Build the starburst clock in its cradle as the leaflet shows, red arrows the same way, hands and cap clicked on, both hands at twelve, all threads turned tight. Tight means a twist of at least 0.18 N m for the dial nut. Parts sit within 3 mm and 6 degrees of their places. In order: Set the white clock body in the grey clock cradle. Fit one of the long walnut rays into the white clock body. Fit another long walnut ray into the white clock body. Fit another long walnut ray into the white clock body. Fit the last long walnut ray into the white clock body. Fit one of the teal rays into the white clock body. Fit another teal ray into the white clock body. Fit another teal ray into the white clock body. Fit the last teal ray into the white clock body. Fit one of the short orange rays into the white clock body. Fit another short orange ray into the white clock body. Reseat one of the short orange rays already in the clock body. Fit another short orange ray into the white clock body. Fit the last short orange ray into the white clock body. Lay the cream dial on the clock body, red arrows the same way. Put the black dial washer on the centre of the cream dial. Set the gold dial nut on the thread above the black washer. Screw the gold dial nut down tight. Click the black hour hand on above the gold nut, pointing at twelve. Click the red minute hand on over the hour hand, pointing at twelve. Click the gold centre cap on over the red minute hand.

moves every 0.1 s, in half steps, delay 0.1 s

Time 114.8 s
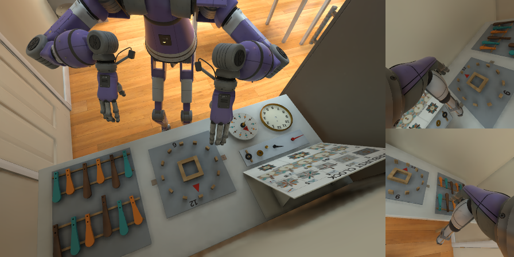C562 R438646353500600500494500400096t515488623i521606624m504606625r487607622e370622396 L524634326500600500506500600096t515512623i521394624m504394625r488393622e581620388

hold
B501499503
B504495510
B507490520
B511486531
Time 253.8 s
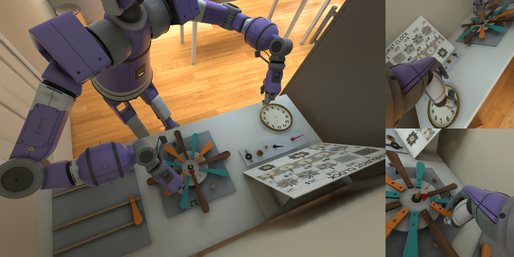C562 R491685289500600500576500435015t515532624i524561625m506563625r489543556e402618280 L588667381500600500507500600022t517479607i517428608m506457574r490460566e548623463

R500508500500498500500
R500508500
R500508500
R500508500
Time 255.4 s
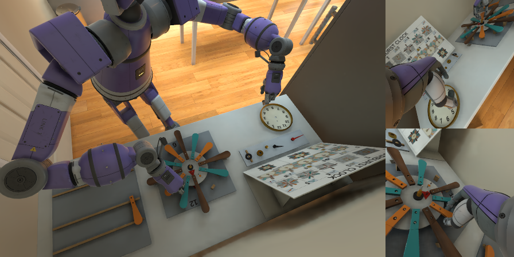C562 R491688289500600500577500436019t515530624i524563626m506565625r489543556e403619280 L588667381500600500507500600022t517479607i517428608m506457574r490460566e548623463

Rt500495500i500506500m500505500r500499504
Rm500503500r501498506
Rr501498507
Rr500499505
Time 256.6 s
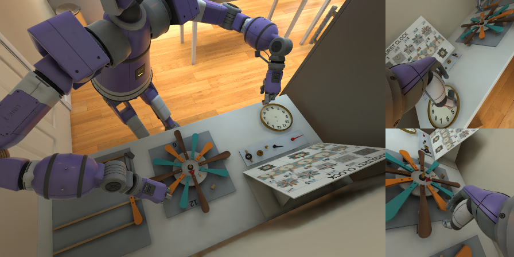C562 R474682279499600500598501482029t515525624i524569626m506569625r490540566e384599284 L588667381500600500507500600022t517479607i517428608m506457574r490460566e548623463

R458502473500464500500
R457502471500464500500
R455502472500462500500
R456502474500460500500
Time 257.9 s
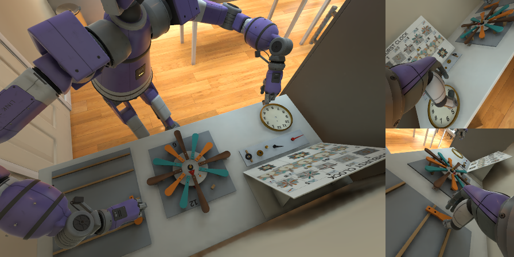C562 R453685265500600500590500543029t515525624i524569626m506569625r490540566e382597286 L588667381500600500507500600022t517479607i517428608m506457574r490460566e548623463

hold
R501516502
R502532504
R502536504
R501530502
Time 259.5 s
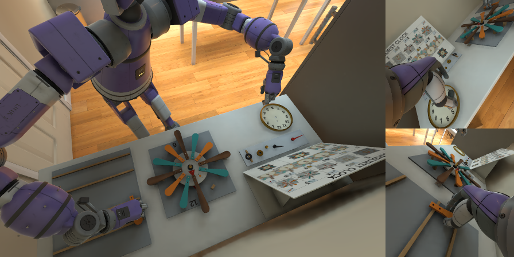C562 R453692266500600500590500543018t515530625i524562626m506564626r490540566e384600284 L588667381500600500507500600022t517479607i517428608m506457574r490460566e548623463

Rt500499500i500494500m501500500
Rt501505499i499498499m500498499
Rt501510497i499497498m500497498r500501498
Rt502515496i499496498m500495498r500500497
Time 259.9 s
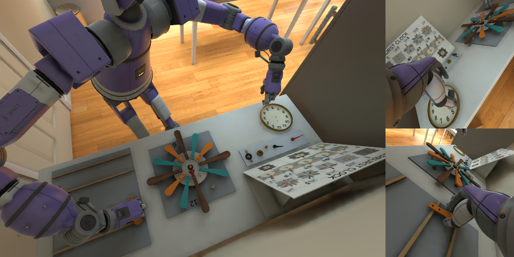C562 R453692266500600500590500543016t515530625i524560626m506563625r490540565e384600284 L588667381500600500507500600022t517479607i517428608m506457574r490460566e548623463

Rt501513496i499495498m500495498r500500497
R500486500i499494498m500494498r500500497
R500462500r500500497
R522448499500498500500
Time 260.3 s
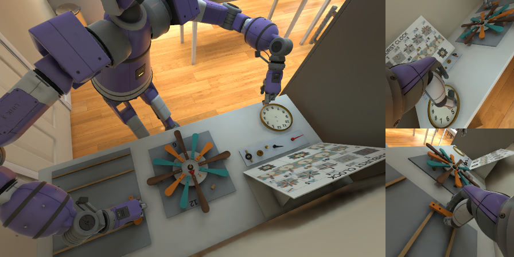C562 R453689266500600500590500543015t515531624i524560626m507563625r490540561e383598285 L588667381500600500507500600022t517479607i517428608m506457574r490460566e548623463

R563452497500492500500r500501497
R594470501500486500500
R611488503500482500500e572538465
R619496512500482500500r500501498
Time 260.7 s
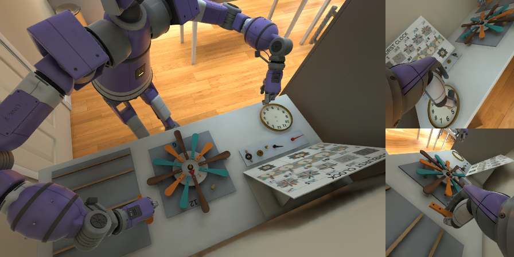C562 R471682266500600500586500551015t515531624i524560625m507563625r490541558e392603280 L588667381500600500507500600022t517479607i517428608m506457574r490460566e548623463

R616498520500482500500
R615500530500482500500
R613500538500482500500r500501499
R606500547499482498500
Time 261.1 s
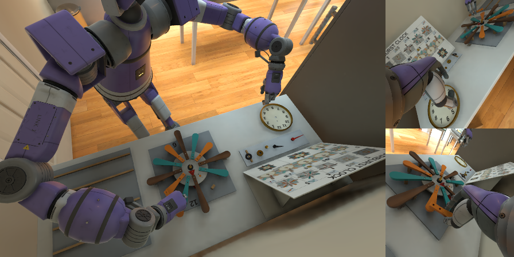C562 R497681273500600501578500563015t515531624i524560625m507563625r490542557e413611275 L588667381500600500507500600022t517479607i517428608m506457574r490460566e548623463

R603500555499480498500e594518496
R598500562500482500500e594512501
R592498568500484500500e589512508
R568508556499486498500e568514511
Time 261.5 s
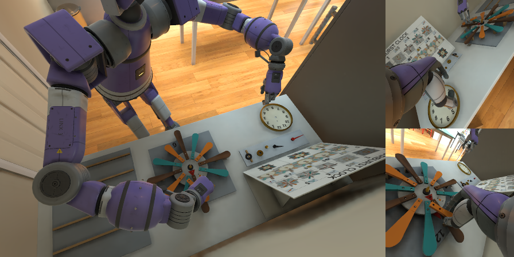C562 R518682286499600501569500573015t515531624i524560625m507563625r490543556e434615276 L588667381500600500507500600022t517479607i517428608m506457574r490460566e548623463

R543518536499492498500
R520522519500496500500
R506510506
hold
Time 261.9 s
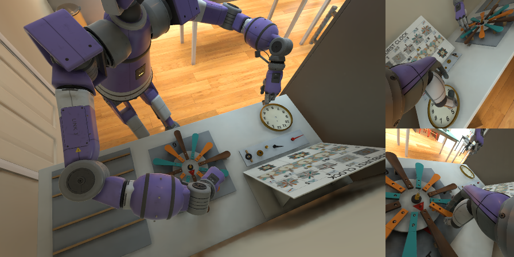C562 R524685291500600500565500576015t515531624i524560625m507563625r490543556e440617278 L588667381500600500507500600022t517479607i517428608m506457574r490460566e548623463

hold
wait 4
R498504501
R498508501500498500500
R500510500
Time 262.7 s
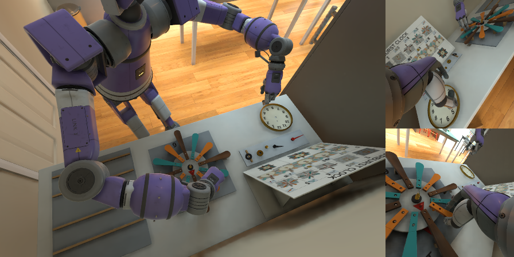C562 R524685291500600500565500576015t515531624i524560625m507563625r490543556e440618278 L588667381500600500507500600022t517479607i517428608m506457574r490460566e548623463

R500510500
R500510500
R500510500
hold
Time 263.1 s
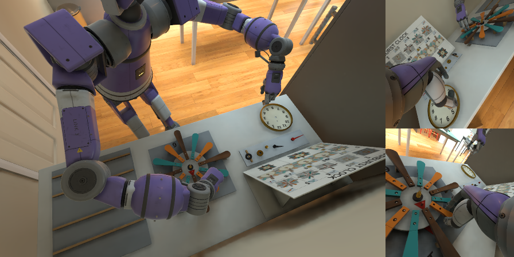C562 R524687291500600500565500576015t515531624i524560625m507563626r490543556e441619278 L588667381500600500507500600022t517479607i517428608m506457574r490460566e548623463

hold
R500500500
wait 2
Rt501506499i499497499m500497499
Rt499500500i500499500m500499500
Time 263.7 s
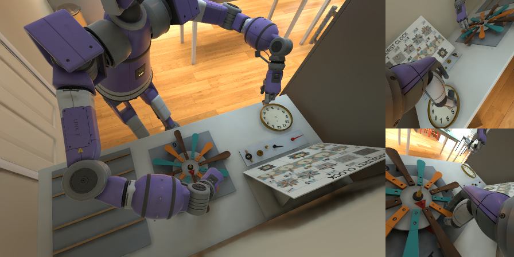C562 R524688291500600500565500576015t515531624i524560626m507563626r490543556e441619278 L588667381500600500507500600022t517479607i517428608m506457574r490460566e548623463

Rt500499500i500501500m500501500
Rt500499500i500502500m500502500
Rt500498500i500503500m500503500
Rt500498500i500503500m500503500
Rt500495500i500507500m500504500r500499504
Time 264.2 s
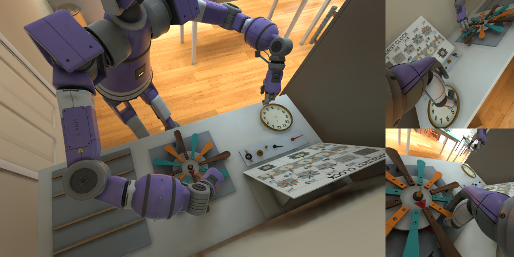C562 R524688291500600500565500576021t515528625i524563626m507566626r490543556e441619278 L588667381500600500507500600022t517479607i517428608m506457574r490460566e548623463

Rt500497500r500498506
Ri500504500r500497507
Rr500499505
R501488502m499500500r500500504
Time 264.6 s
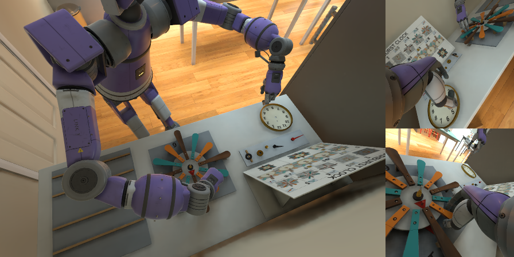C562 R524688291500600500565500576028t515525624i524569626m507569626r490540563e441619278 L588667381500600500507500600022t517479607i517428608m506457574r490460566e548623463

R500468504
R502456524500508500500
R508454560500522500500
R505458588500530500500
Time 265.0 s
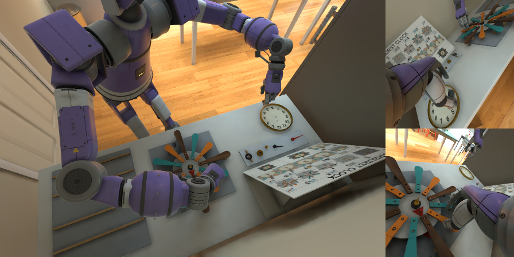C562 R524680298500600500570500571028t515525625i524569626m506569626r490541566e438615276 L588667381500600500507500600022t517479607i517428608m506457574r490460566e548623463

R492462601500534500500
R477464595500534500500e478474489
R464464588502534499500
R461470574503530501500
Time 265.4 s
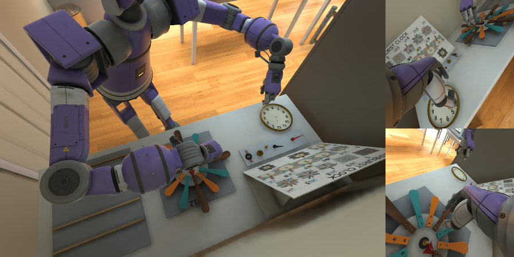C562 R520672318500600499586500552028t515525625i524569626m506569626r490541566e433611274 L588667381500600500507500600022t517479607i517428608m506457574r490460566e548623463

R466480551503520501500
R479488528502512499500
hold
hold
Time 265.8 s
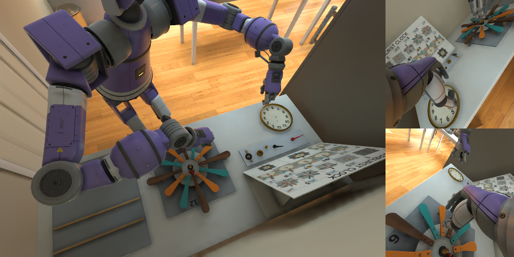C562 R515668325501600500591499542028t515525625i524569626m506569626r490541566e430612274 L588667381500600500507500600022t517479607i517428608m506457574r490460566e548623463

hold
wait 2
B500501499
B502505497
B504511493
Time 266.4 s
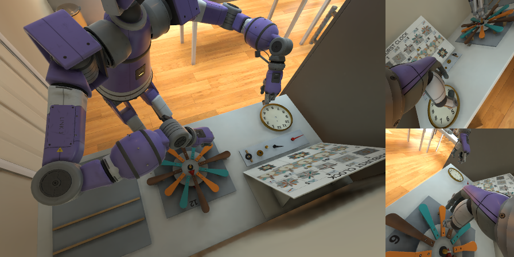C562 R515668325501600500591499542028t515525625i524569626m506569626r490541566e431612275 L588667381500600500507500600022t517479607i517428608m506457574r490460566e549623463

B507517490
B509522486
B510526484
B512530481
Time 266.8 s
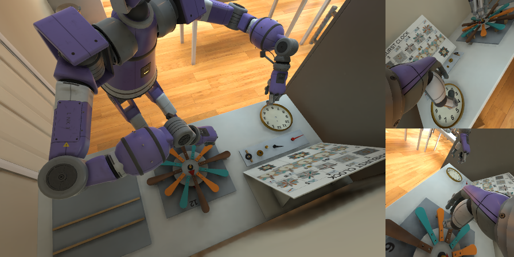C562 R520668327501600500592499539028t515525625i524569626m506569626r490541566e434612280 L595667380500600500511500599022t517479607i517428608m506457574r490460566e560623463

B513533479
B514535479
B514535479
B514534478
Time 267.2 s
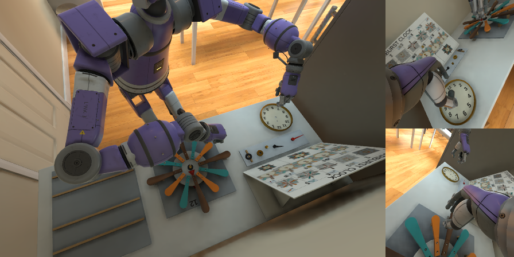C562 R530668330501600500594499533028t515525625i524569626m506569626r490541566e441612289 L608667378500600500517500599022t517479607i517428608m506457574r490460566e579623463

B513534478
B513532480
B512529482
B510525484
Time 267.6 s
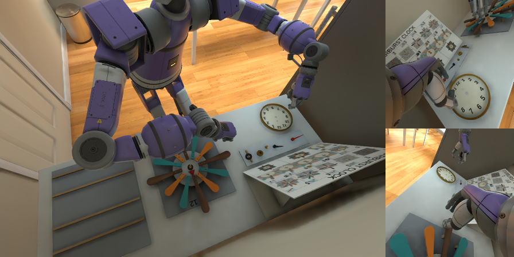C562 R539668332501600500596499527028t515525625i524569626m506569626r490541566e448612296 L621667375500600500523500597022t517479607i517428608m506457574r490460566e596623462

B508521487
B506515490
B503510494
hold
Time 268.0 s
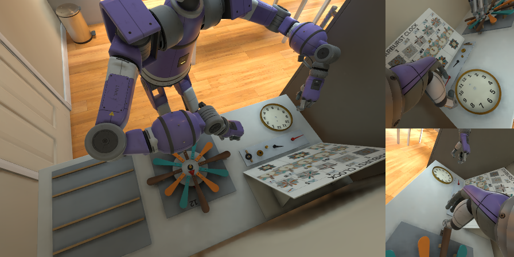C562 R545669333501600500597499524028t515525625i524569626m506569626r490541566e452612300 L627667373500600500527500596022t517479607i517428608m506457574r490460566e605623461

hold
hold
hold
hold
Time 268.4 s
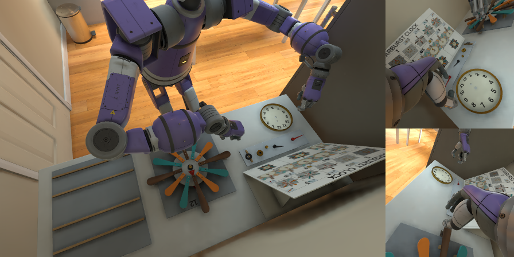C562 R544668333501600500597499523028t515525625i524569626m506569626r490541566e452612300 L627667373500600500527500596022t517479607i517428608m506457574r490460566e605623461

hold
hold
hold
R523508513t500502500i500498500m500498500 L499516514500496500500t500495500i500505500
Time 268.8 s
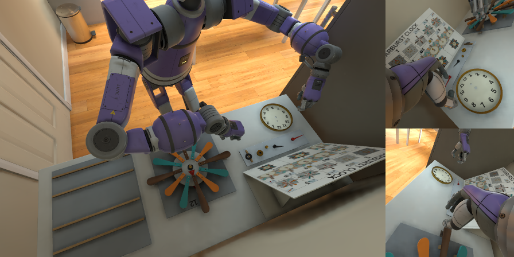C562 R545668333501600500597499523028t515525625i524569626m506569626r490541566e452612300 L627667373500600500527500596022t517479607i517428608m506457574r490460566e605623461

R551514527500498500500 L496534530500494500500t500494498i501506498r500500499
R578522542 L492554548500490500500t500498500i500502500r500499500
R596528550500496500500 L492568559500486500500t500499499i500503499
R602530556e616530523 L491572562500486500500t501491497i502511496m500500498r500500498
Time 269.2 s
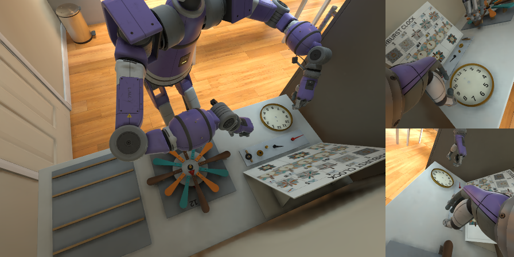C562 R560673342500600501597500525025t515527624i524567626m506567626r490541566e470618302 L626678382500600500519500598015t517475606i517432607m506457574r490459566e602620471

R604530557500498500500 L490570560500488500500t500499500i500501500m500500501r500500501
R605530554497496499500 L494554542500490500500t501495499i501505499m500500499r500500499
R607532557 L497540524500494500500t500504502i499494503m500500502r500500501
R603530555500498500500 L499522510
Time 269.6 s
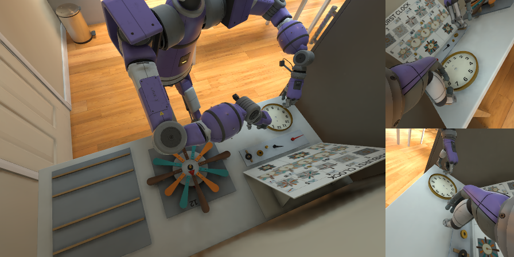C562 R583680354500600500596500528025t515527624i524567626m506567626r490541566e494624311 L624690392500600500512500599008t518470605i518437606m506457573r490459565e599617477

R597530552500496500500e594512562
R571528538e566506550
R544526522
R521516509
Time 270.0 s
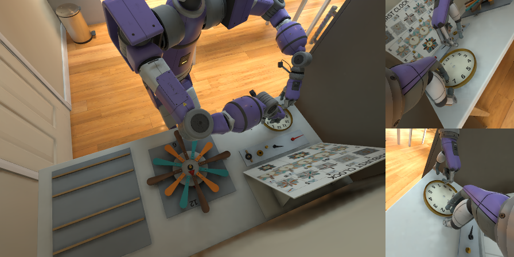C562 R599686363499600500596501529024t515527624i524567626m506567626r490541566e510626323 L624691392500600500512500599013t517473606i517433608m506457575r490460566e598618477

hold
hold
hold
hold
R500516500 L501516497
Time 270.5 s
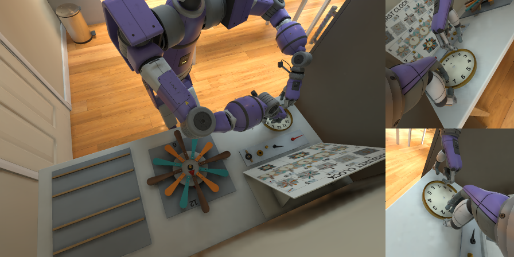C562 R599687363500600500596500529024t515527624i524567626m506567626r490541566e510626323 L624691392500600500512500599013t517473606i517433608m506457575r490460566e598618477

R501532502 L500530496498498501500
R501534502 L498532496
R500526500 L500526500
R498516501 L500516500
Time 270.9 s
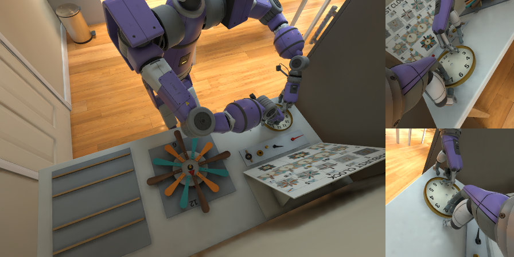C562 R600693364500600500596500529024t515527624i524567626m506567626r490541566e510630326 L624697392500600499511501599013t517473606i517433608m506457575r490460566e597623476

hold
R500504500500502500500
hold
Ri499501500m501501500
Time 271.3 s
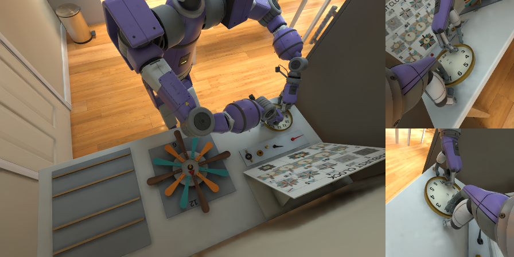C562 R600693364501600500596499529024t515527625i524566625m506566625r490541566e510630326 L624698392500600500511501599013t517473606i517433608m506457575r490460566e597624476

Rm501502500
Ri500502500
Ri500502500
Rt500503500i500499500m500498500 Lt500497500i500503500
Rt500506500i500497501m500496501 Lt500495500i500505500
Li500505500
Rt500505500i500496500m500495500 Li501505500
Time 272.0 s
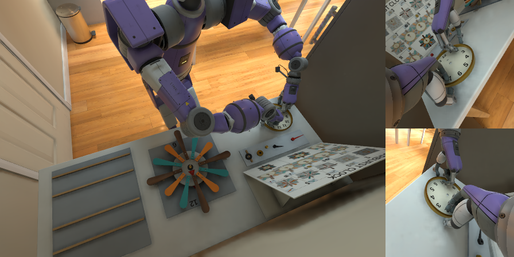C562 R600693364501600500596499529019t515531625i523565626m507564626r490541566e510630326 L624698392500600500511501599009t517470606i518436608m506457575r490460566e597624476

R496504497t500505500i500493500m500494500 Li501505500
Rt500505500m500494500 Lt500499500i501505500
Rt500505500i500494500m500494500 Lt500498500i500505500
Rt500500499i500492499m499494499 Lt500497500i500505500
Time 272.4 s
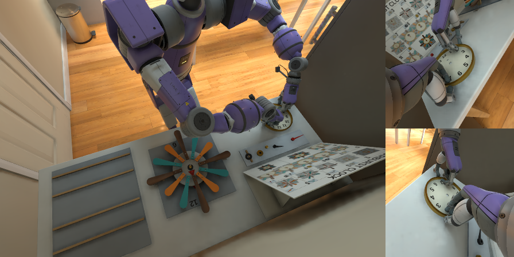C562 R600693364501600500596499529008t515536625i524559626m507558626r490541566e510630326 L624698392500600500511500599003t517468606i519442608m506457575r490460566e597624476

Rt500500499i500492499m499498499 Lt500496500i500505500
Rt500503499i500498499m500498499 Lt500496500i501505500
Rt502518495i499497498m500493497r500500499 L500500500i500501500
Rt504530488i498493496m499487494r500500497 Lt500502500i500501499
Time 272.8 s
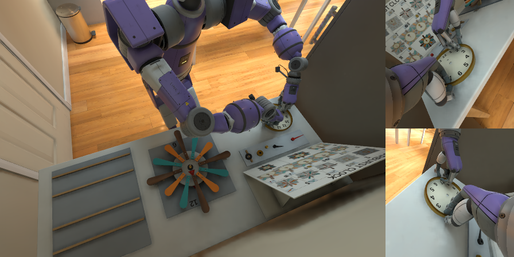C562 R600693364501600500596499529003t515536624i524553625m506556625r490541566e510630326 L624698392500600499511501599000t517464607i519447609m506457575r490460566e597624476

Rt505535482i497486493m498483491 Lt501495496i501507495m500500498r500500499
Rt505533483m498482490r500500497 Lt502488492i503513491m500500497r500500497
Rr500500497 Lt502484490i503516489m500500497
Li504516489m500500497r500500497
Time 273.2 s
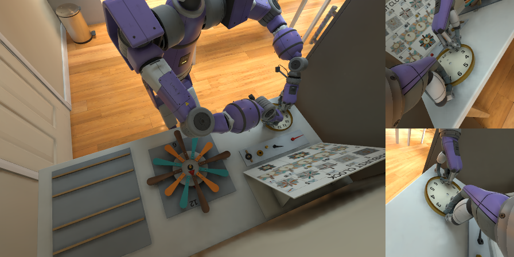C562 R600693364501600500596500529000t514540624i525550624m507556625r490541562e510630326 L624698392500600500511500599000t517464606i519447608m506457572r490460564e597624476

R498498496r500500497 L500496500t503483489i504517487m500500497r500500497
R497476495 L497474499t503481489i504518487m500500497
R491454491500500500500t507532483r500501497 L493452495m500500497r500500497
R470448478500498500500 L470448482502498499500i504518486m500500497r500499497
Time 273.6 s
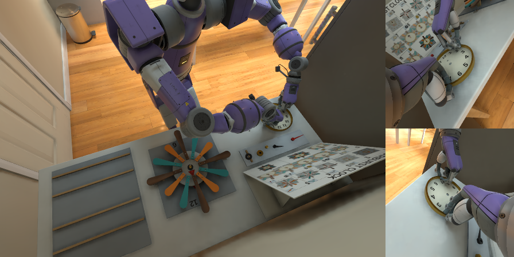C562 R599690363500600500596500529000t514540624i526550624m506556625r490541559e509628323 L623694391500600499511501599000t517463606i519448609m507457569r490460560e598620477

R447458465500496500500e453472448 L446456468502496499500
R434468454500496500500t507531484r500501498 L430468461500494500500t503482488m500500497r500499498
R428480453500496500500 L427480458500494500500
R428486453501494502500 L424486457500494500500
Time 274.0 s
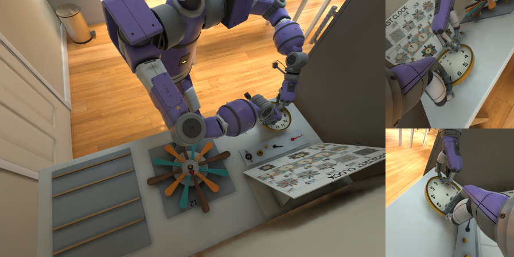C562 R588682356501600500595499532000t514540624i526550624m506556626r490542556e497624312 L611686384500600500509500600000t517463606i519447609m507457565r490458557e599618477

R426486449501494502500i494487493m498481489r500501500 L423486456500492500500i504519485m500499498r500499499
R426486449500496500500 L421486457
R426486452498496501500e424476466 L421486457500494500500
R426486452499494503500e425470471 L423486456500494500500
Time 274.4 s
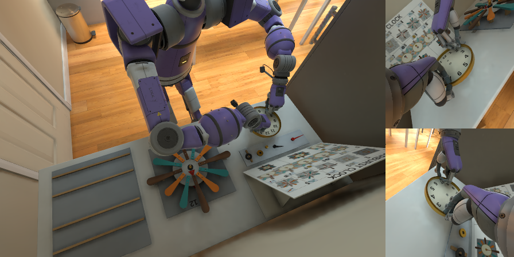C562 R572679345501600500594499535000t515540624i526550624m508556625r490543556e480620304 L594683375500600500505500600000t517463606i519447609m507456563r490457556e596630472

R428488453501494502500e424474478 L426486456500494500500
R429488450500494500500e422476483 L424488457500494500500
R427490451500494500500t508531484i493486493e423476488 L422490458500494500500
R428490453501496502500 L424490457500494500500
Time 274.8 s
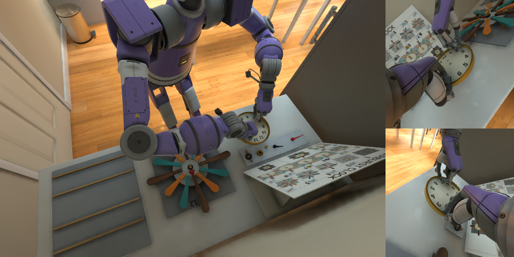C562 R556676334501600500592499540000t515540624i526550624m508556625r490543556e463614300 L578681365500600500501500600000t517463606i519447609m507456563r490457556e591644460

R427492451501496502500 L423492456500494500500
R427492451500494500500 L423490456500494500500
R428492453500494500500i492485492 L424490457500494500500
R428492453500496500500 L424492457500494500500
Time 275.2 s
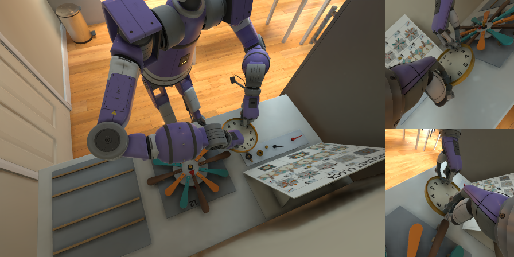C562 R541674324501600500590499543000t516540624i527550624m508556625r490543556e446610301 L561678355500600500496500600000t517463606i519447609m507456563r490457556e582656444

R427492451501496502500 L421492457500494500500
R428492453501494502500t509531484i497485493 L422492458500494500500
R427492451498494501500e442474518 L422494458500494500500
R427496451498496501500 L423496456500494500500
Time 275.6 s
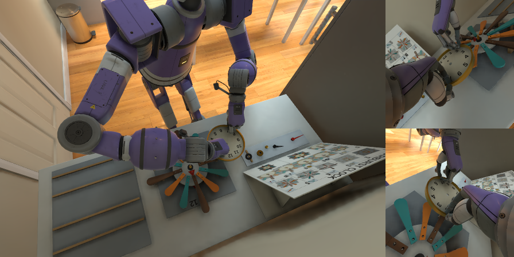C562 R525673313501600500588499547000t514540624i520552624m508555625r490543556e432606304 L544677345500600500492500600000t517463606i519447609m507456563r490457556e570663428

R427500451500496500500 L423500456
R428502453 L424504457500496500500
R426502452498498501500 L423504456500496500500
R427502454498496501500 L424504457500496500500
